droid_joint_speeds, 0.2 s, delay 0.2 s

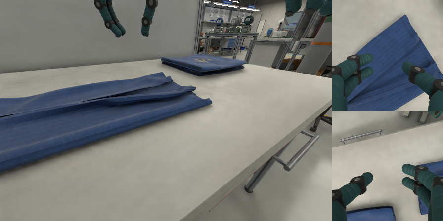R joints 100 77 -47 124 107 -105 -37, 406 -214 974, 0 -1 -100, -34 94 -1, 45, tips 0 -32 146, 12 30 147, -12 31 147. L joints 149 55 -114 106 -71 62 -28, 519 79 948, 21 -2 -98, -17 -99 -2, 45, tips 0 31 146, 12 -30 147, -12 -30 147. Torso joints 386. Base. Head 0 32. Camera 185 0 932, 85 0 -53, 0 -100 0

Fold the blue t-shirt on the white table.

[-0.04, -0.24, -0.04, -0.02, -0.14, 0.00, -0.52, 0.64, 0.000, 0.000, 0.000, 0.000, 0.000, 0.000, 0.000, 0.000, 0.000, -0.17, -0.12, 0.08, -0.26, 0.10, 0.06, -0.49, 0.64, 0.000, 0.000, 0.000, 0.000, 0.000, 0.000, 0.000, 0.000, 0.000, 0.005, 0.000, 0.000, 0.00, 0.00, 0.00]
